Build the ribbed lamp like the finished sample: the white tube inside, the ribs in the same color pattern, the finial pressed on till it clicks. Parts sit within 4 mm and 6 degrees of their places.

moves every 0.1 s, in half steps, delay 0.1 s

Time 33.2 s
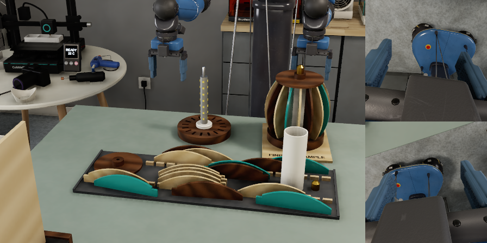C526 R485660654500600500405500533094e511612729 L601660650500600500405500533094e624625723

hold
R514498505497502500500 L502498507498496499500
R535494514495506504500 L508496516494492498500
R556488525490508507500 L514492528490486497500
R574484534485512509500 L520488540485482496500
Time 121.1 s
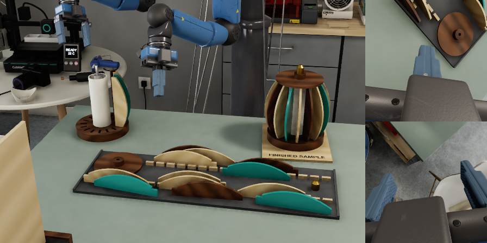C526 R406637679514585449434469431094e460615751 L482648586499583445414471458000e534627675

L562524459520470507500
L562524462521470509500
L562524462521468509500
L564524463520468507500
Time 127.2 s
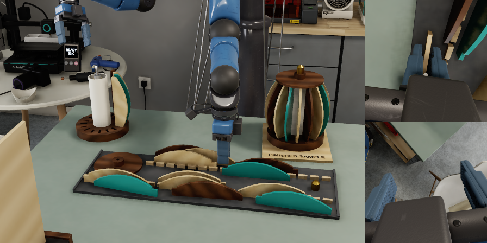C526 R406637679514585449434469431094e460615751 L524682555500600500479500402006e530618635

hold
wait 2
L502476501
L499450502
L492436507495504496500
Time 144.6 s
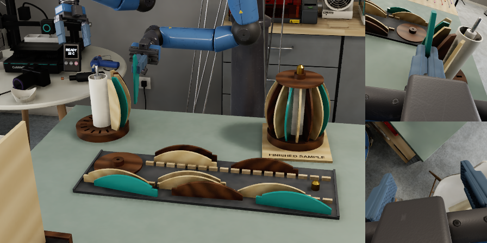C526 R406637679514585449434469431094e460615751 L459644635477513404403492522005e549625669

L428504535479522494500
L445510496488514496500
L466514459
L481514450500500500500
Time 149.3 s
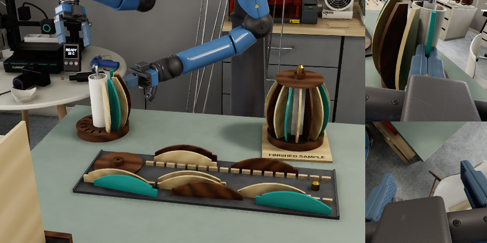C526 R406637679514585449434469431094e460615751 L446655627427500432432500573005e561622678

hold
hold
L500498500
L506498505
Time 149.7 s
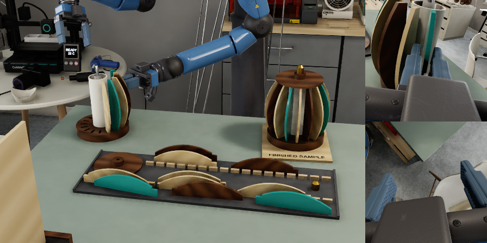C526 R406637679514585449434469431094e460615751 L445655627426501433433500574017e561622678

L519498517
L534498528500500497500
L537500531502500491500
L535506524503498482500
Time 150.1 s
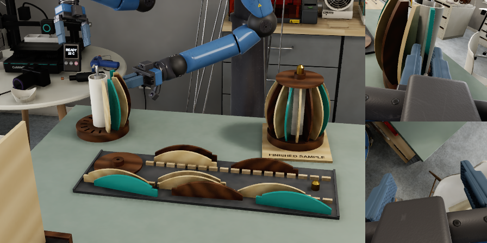C526 R406637679514585449434469431094e460615751 L449655631426501433433501574017e566620677

L527514511505496474500
L520520500504496468500
L517522498504496465500
L516522495507496465500
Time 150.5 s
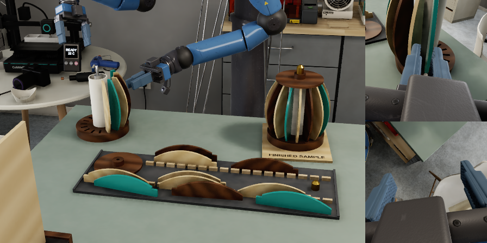C526 R407637679514585449434469431094e460615751 L456658634429517432432511573017e572618673

L517522491507498465500
L517520488507498465500
L515520487507498465500
L514518485507498465500
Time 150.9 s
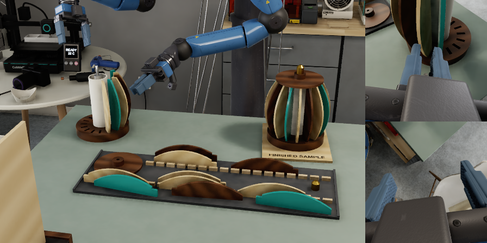C526 R406637679514585449434469431094e460615751 L460662632438538432436525572017e573617675

L515518481508498463500
L514516478508500463500
L514514475506500462500
L515512474508500460500
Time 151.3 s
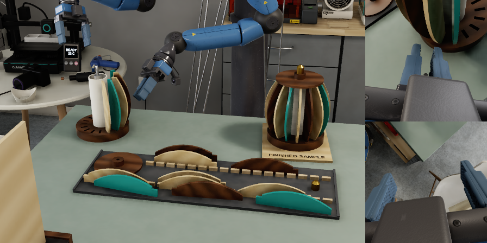C526 R406637679514585449434469431094e460615751 L463666628452557434444537574017e569619680

L514508468509502462500
L514506463510502465500
L512504459511502463500
L513502454512504464500
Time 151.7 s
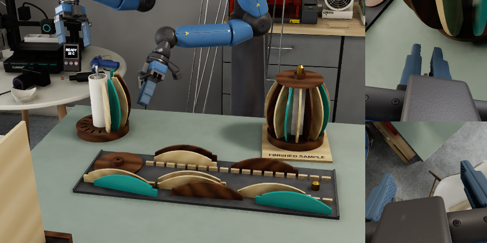C526 R406637679514585449434469431094e460615751 L466668621470573439456546577017e559622683

L515500448512506464500
L517498442512506464500
L520498437514508465500
L524498433517508465500
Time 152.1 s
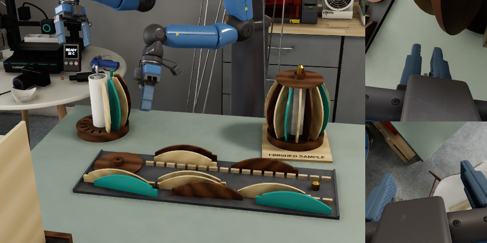C526 R406637679514585449434469431094e460615751 L469669610489584447473548583017e544626681

L528500431518510466500
L528500428517510468500
L530498428517510468500
L530496428517512468500
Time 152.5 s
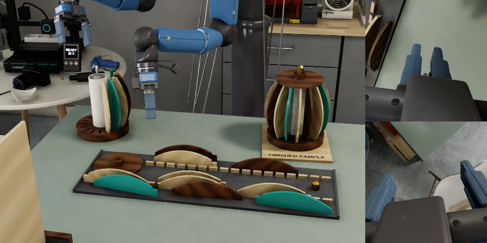C526 R406637679514585449434469431094e460615751 L475669594508591459491541591017e529627671

L530496428519512469500
L532496429519512469500
L532496432519512469500
L533494434519512472500
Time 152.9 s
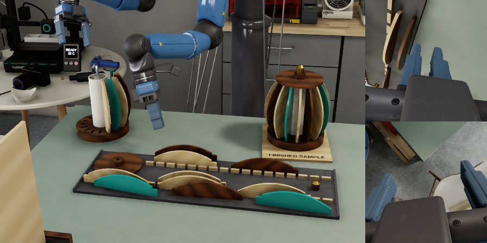C526 R406637679514585449434469431094e460615751 L482668578527592471508527596017e517624655

L533494434519512472500
L532494439519512472500
L527498448517512475500
L522504459513510480500
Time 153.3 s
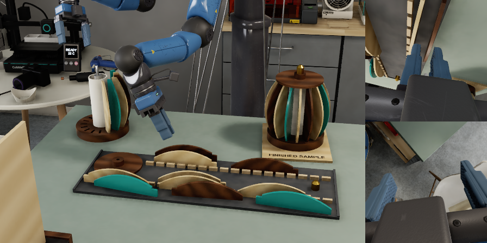C526 R406637679514585449434469431094e460615751 L489667564545588482521509597017e508617640

L513514477509506489500
L506518492504502495500
L501510498
hold
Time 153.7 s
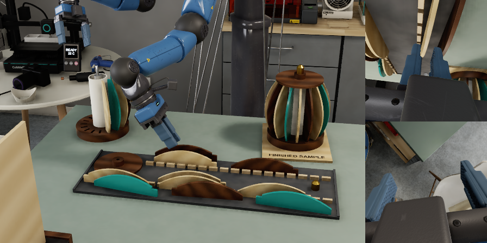C526 R406637679514585449434469431094e460615751 L492670557553584486526499597017e505612632

L499500502
hold
hold
L503520500
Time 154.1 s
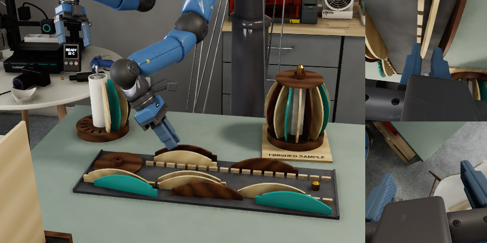C526 R406637679514585449434469431094e460615751 L492671558553584486526500597017e505612632

L503540500
L501544498
L500536500
L500520500
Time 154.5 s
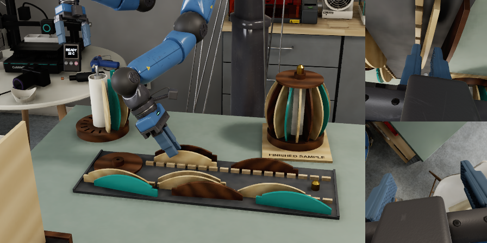C526 R406637679514585449434469431094e460615751 L492677557553584486526499597017e504611631

hold
hold
L500500503499500502483
hold
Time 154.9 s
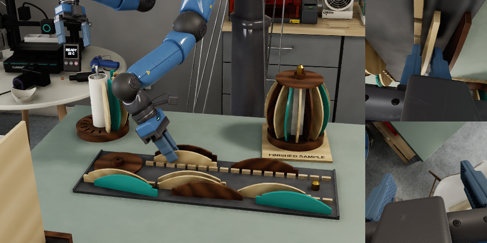C526 R406637679514585449434469431094e460615751 L492680557553584486526500597017e504610630

hold
hold
hold
L500498500
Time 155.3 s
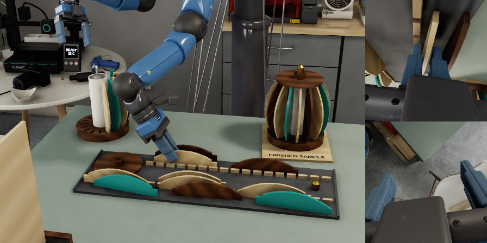C526 R406637679514585449434469431094e460615751 L492680558552584486526500597008e504611631

hold
hold
L500476500
L500450500
L495436509498496503500
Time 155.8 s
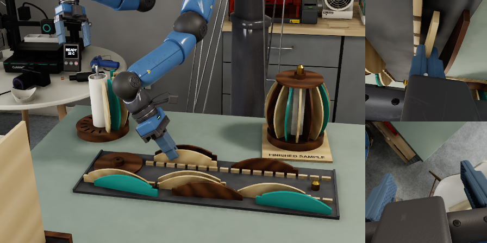C526 R406637679514585449434469431094e460615751 L492678558552584486526500597005e504611631

L491432521494490508500
L483446535488484516500
L476466547484480521500
L473476555483478522500
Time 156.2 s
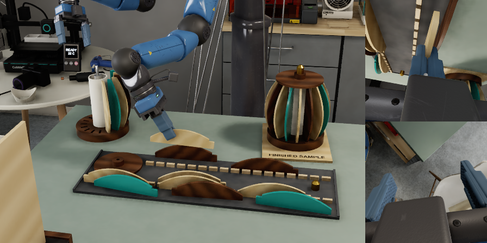C526 R406637679514585449434469431094e460615751 L490665562547587484519507598005e507615637

L471480558483478525500
L472482559483480525500
L474482561483480525500
L475480562485478526500
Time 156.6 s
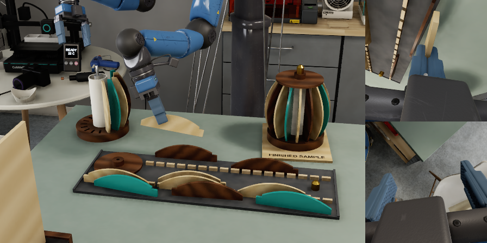C526 R406637679514585449434469431094e460615751 L484660574533592479501522597005e513621649

L475480562485478526500
L477482563485480526500
L477480563485480526500
L480478563485480526500
